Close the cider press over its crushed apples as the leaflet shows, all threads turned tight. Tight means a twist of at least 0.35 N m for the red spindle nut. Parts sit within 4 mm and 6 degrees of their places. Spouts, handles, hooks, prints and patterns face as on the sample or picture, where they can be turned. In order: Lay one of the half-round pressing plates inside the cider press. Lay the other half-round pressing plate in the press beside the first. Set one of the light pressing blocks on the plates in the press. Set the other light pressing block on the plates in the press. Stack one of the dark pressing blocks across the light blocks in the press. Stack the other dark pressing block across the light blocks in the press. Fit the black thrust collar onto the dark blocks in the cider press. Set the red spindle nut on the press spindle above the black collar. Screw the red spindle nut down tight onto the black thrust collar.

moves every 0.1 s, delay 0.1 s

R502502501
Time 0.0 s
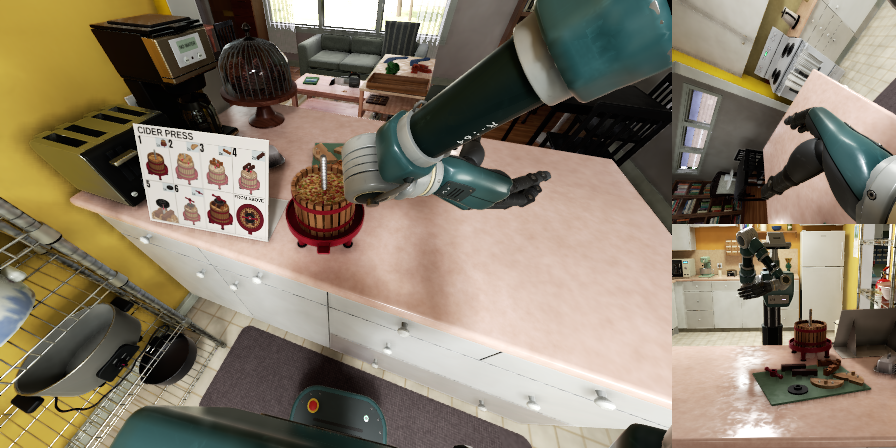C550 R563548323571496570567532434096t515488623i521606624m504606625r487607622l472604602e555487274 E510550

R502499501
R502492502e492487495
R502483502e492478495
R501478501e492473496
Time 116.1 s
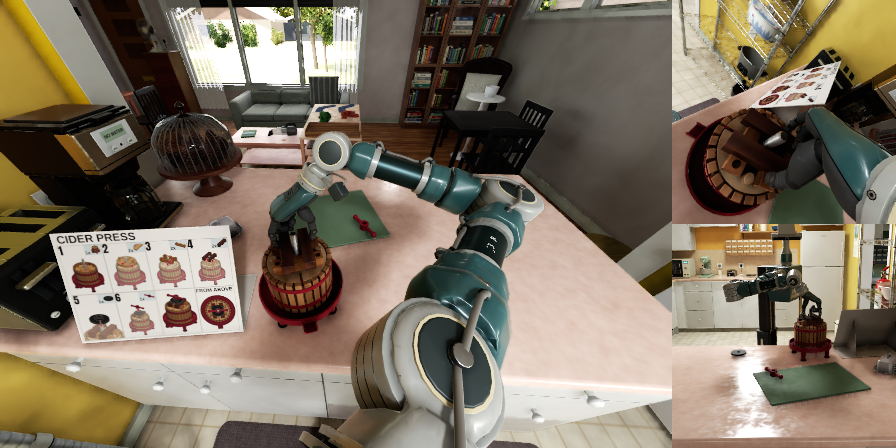C542 R474595342500600500404500473047t515505624i515589625m506544574r490540566l479539559e572565328 E439541

Ri500508500
Rt500497500i500503500
hold
Rt501501500
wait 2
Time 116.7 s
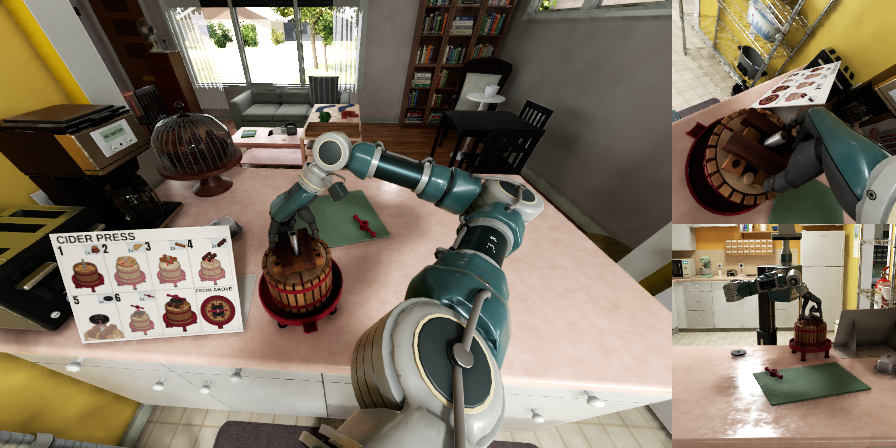C542 R474595342500600500404500473060t515496624i515598625m506544574r490540566l479539559e572565328 E439541

hold
R500500498
R500496498
R500490498
R500482499
R499476499
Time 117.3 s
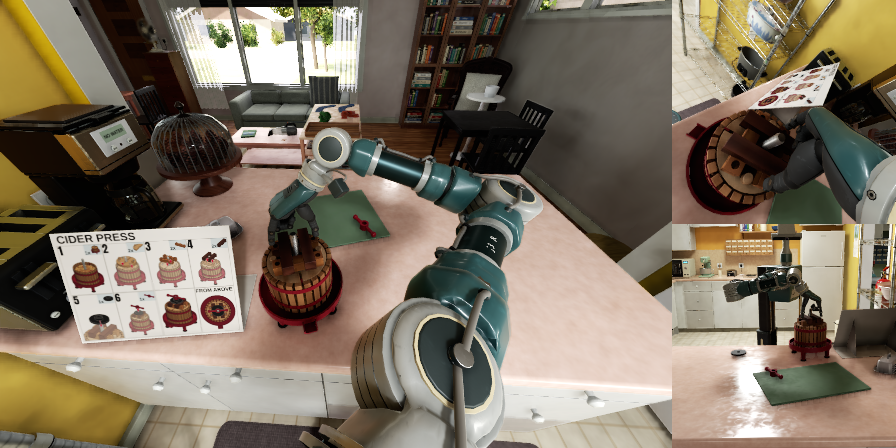C542 R474592341500600500404500473060t515496624i515598625m506544574r490540566l479539559e572565328 E439541

R499478499
R500484499
R500492499
R500497498
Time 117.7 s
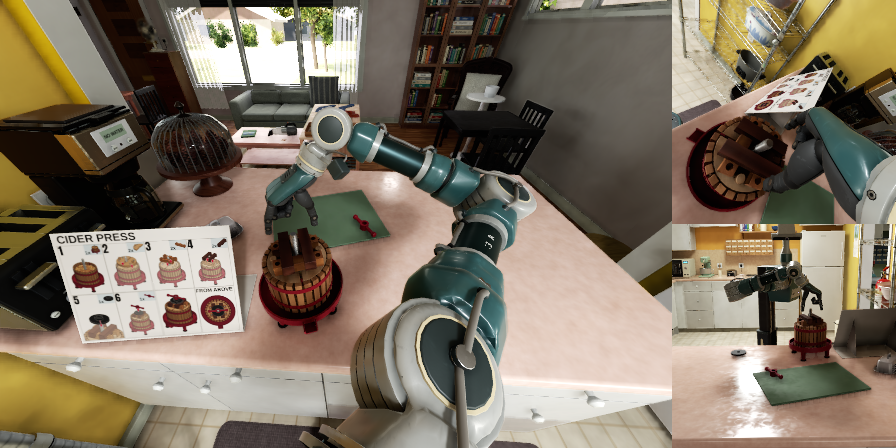C542 R474584342500600500404500473060t515496624i515598625m506544574r490540566l479539559e570564330 E439541

hold
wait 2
Ri501500500m500500503
Rt500497500i504503500m499503518
Rt500494499i507506499m498519539
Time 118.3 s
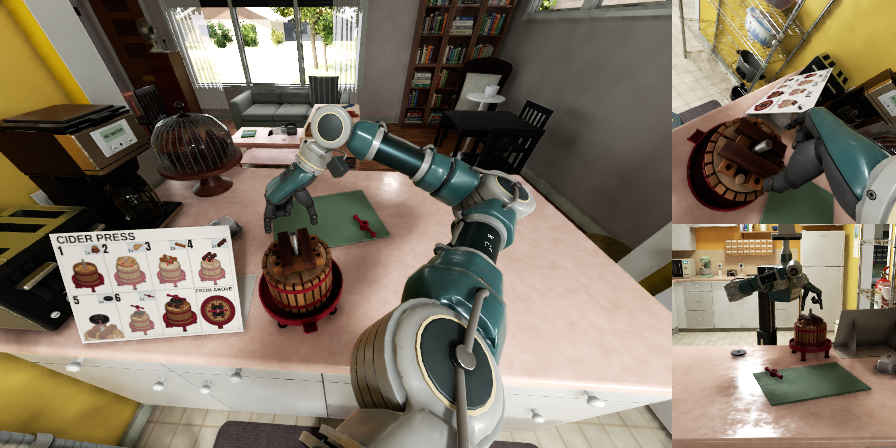C542 R474584342500600500404500473060t515496624i515598626m506543576r490540566l479539559e569564330 E439541

Rt500493499i507507499m500551546
Rt500494499i506505499m501555533
Rm502538512
Rm501521501
